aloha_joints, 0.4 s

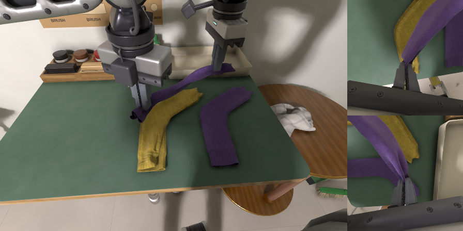R joints 116 45 -112 93 -72 87 -44, 476 -235 904, 0 0 -100, 100 -4 0, 4. L joints 103 11 -89 96 -77 92 -131, 380 -25 905, 0 1 -100, -59 -80 -1, 4. Torso joints 278. Base. Head -15 48. Camera 116 -20 1149, 65 -17 -74, -26 -97 0
[1.802, 0.190, -1.557, 1.680, -1.343, 1.610, -2.282, 0.04, 2.029, 0.784, -1.956, 1.615, -1.254, 1.511, -0.771, 0.04, 0.278, 0.000, 0.000, 0.000, -0.261, 0.839]

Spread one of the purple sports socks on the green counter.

[1.801, 0.191, -1.557, 1.680, -1.341, 1.611, -2.282, 0.05, 2.028, 0.780, -1.955, 1.613, -1.254, 1.512, -0.769, 0.05, 0.278, 0.000, 0.000, -0.134, -0.262, 0.839]
